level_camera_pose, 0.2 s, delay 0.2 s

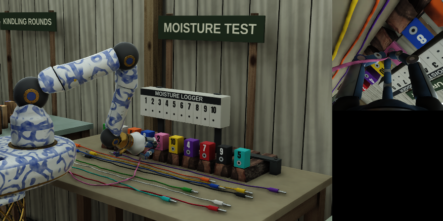R -54 512 1963, 59 34 73, 7 -93 37, 9, tips 0 -14 145, 11 6 146, -10 5 145. Base. Camera 1364, 0 18 98, 100 -1 0
R486628741559534573507407537009t500500500i500500500m500500500 B500500500

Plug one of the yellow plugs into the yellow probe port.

R482619735552551568512417554023t500494501i505504501m492505502 B499500500
